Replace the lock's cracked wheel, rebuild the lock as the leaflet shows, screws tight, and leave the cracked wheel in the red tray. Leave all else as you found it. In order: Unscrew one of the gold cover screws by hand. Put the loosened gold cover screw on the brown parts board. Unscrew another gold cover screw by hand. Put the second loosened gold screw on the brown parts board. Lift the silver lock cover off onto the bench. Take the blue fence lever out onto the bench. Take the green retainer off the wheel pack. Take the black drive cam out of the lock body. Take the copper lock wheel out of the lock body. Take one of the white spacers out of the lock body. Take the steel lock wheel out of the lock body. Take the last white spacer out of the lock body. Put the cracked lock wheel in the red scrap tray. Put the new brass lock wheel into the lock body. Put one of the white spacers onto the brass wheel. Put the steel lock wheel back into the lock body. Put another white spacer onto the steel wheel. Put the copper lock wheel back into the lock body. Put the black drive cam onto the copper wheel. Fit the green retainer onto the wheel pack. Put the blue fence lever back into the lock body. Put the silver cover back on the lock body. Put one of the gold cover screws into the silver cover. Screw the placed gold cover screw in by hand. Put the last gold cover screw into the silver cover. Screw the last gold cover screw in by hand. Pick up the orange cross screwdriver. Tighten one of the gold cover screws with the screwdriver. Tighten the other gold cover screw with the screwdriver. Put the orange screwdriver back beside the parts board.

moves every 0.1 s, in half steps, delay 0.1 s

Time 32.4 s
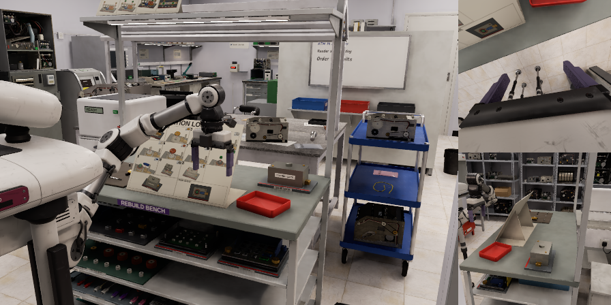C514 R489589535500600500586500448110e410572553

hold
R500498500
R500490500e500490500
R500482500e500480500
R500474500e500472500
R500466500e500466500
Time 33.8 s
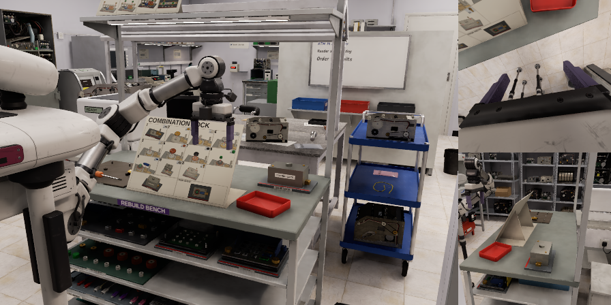C514 R489567535500600500586500448110e411552553

R500464500e500462500
R500464500e500462500
R500458500e500460500
R500458500e500460500
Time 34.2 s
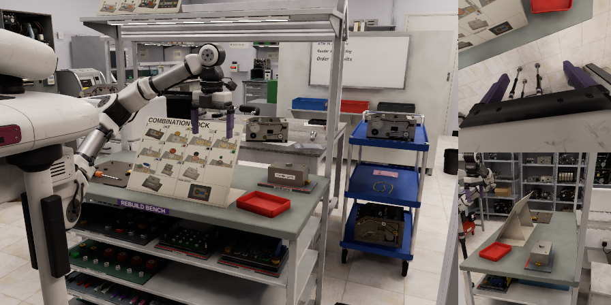C514 R489559535500600500586500448110e411543553

R500462500e500460500
R500462500e500460500
R500460500e500460500
R500458500e500460500
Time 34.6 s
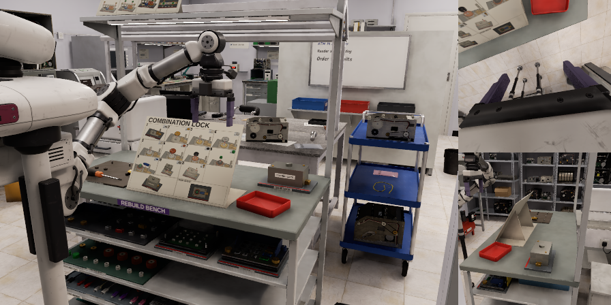C514 R489550535500600500586500448110e411534553

R500462500e500460500
R500462500e500460500
R500460500e500460500
R500460500e500460500
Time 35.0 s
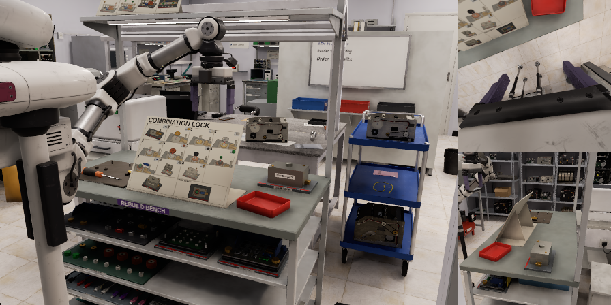C514 R489541535500600500586500448110e411526553

R500460500e500460500
R500462500e500460500
R500460500e500460500
R500460500e500460500
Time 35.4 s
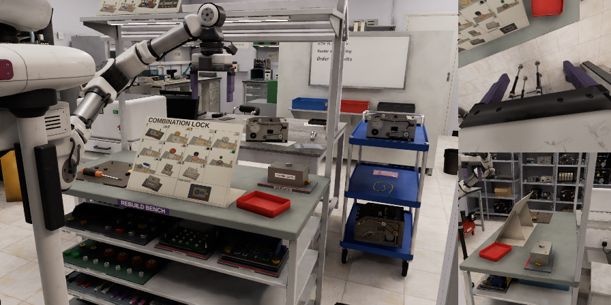C514 R489532535500600500586500448110e411517553

R500462500e500462500
R500468500e499464502
R500474500e498468505
R500484500e498478504
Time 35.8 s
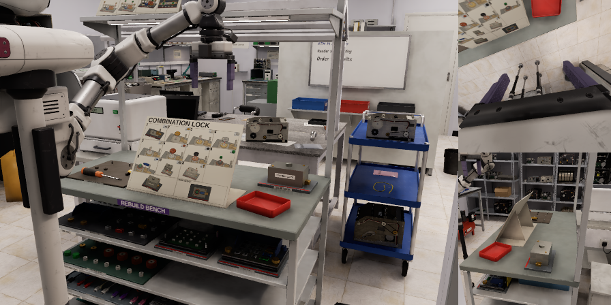C514 R489524535500600500586500448110e410508553

R500494500e499492502
hold
R500498500
hold
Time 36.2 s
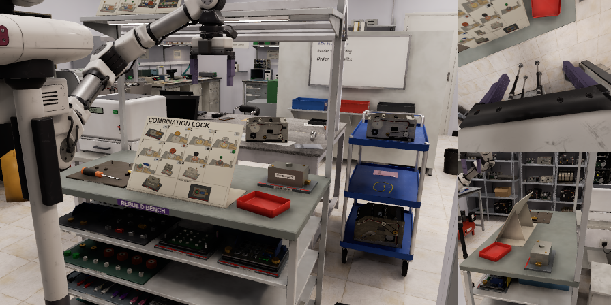C514 R489522535500600500586500448110e410506553

hold
hold
B504497501
B513490504
B523482507
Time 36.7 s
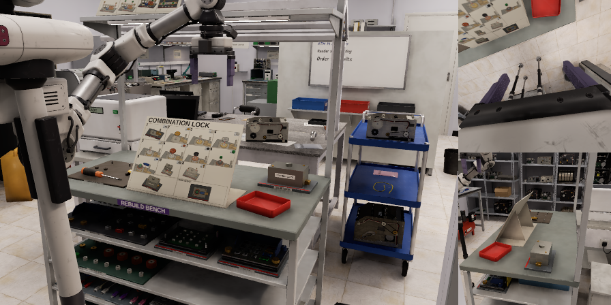C514 R489522535500600500586500448110e411506554

B532476509
B540471511
B546466513
B549463514
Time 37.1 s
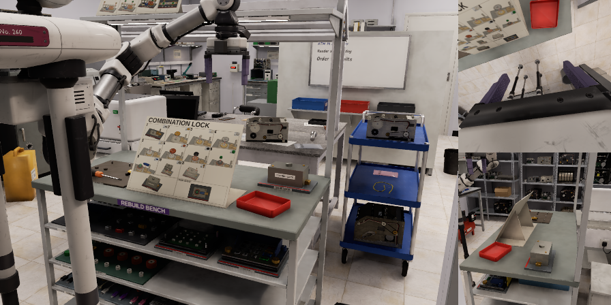C514 R501522545500600500587500451110e423506561

B550462515
B550463515
B549465514
B544468513
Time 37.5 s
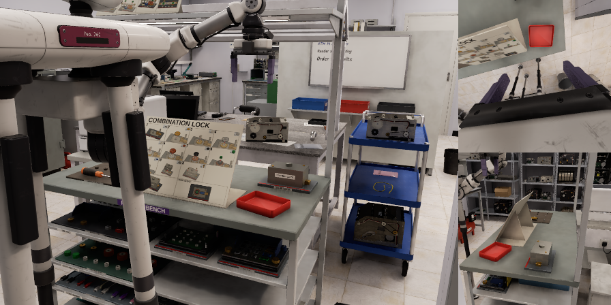C514 R521522562500600500589500455110e442506575

B538472511
B530477509
B521484506
B512491504
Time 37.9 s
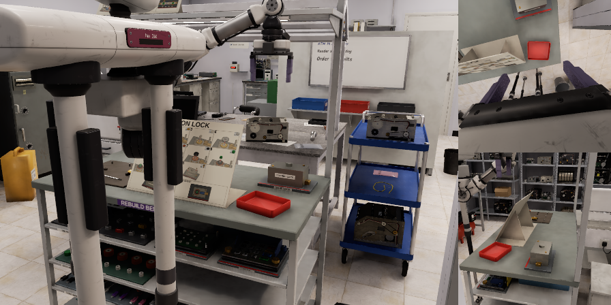C514 R537522576500600500591500458110e457506586

hold
hold
hold
hold
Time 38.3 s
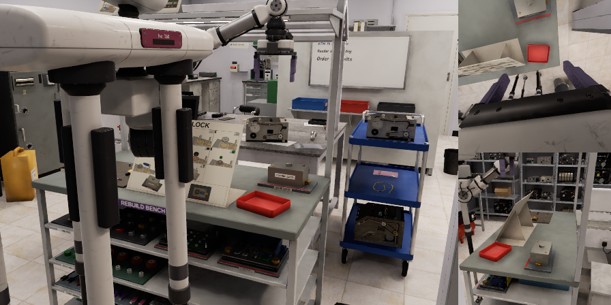C514 R539522578500600500591500458110e459506588

hold
hold
hold
R500510500500502500460
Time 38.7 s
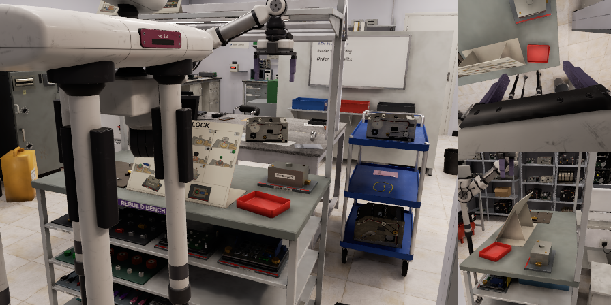C514 R539522578500600500591500458110e459506588

R500524500500506500460
R500542500500510500460
R499558502500514500500
R500572504500518500500
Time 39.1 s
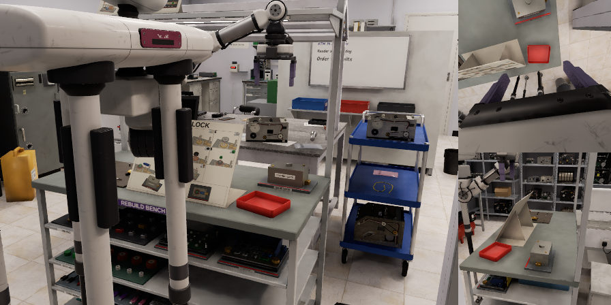C514 R539527578500600500589500454110e458508590

R503580512500520500460
R508580536500522500460
R511580562498524499460
R515580584498524499468
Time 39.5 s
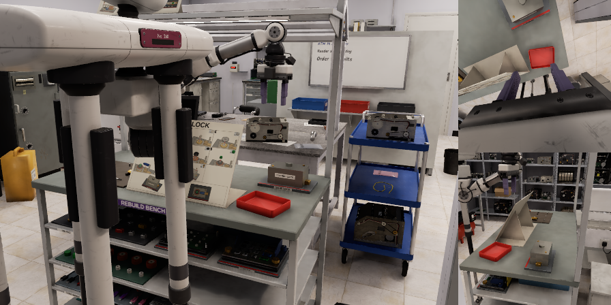C514 R540544582500600500581500442056e456518596

R517580598500522500500
R518576600502518501500e499522508
R517566593503516499500e501508503
R512546571501510498500e507512503
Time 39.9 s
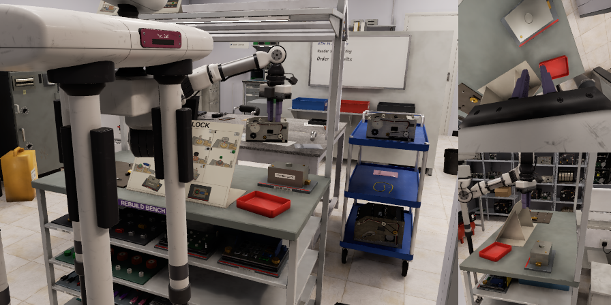C514 R544562602499600499570500429024e456529600

R508528545501506498500
R503512523
hold
hold
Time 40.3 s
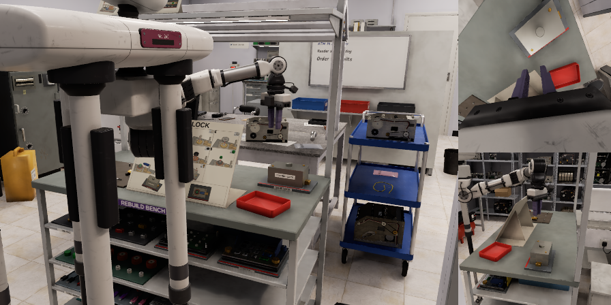C514 R545569613500600500566500425024e457531601

hold
R502500501
Re497474492
Re495446482
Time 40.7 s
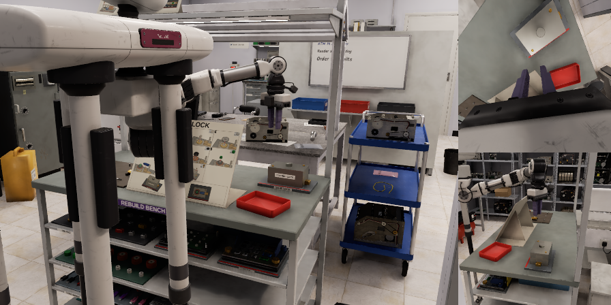C514 R545569613500600500566500425024e457531601

R501498498e495440478
Re497444477
R500500500e501444474
Re503450475
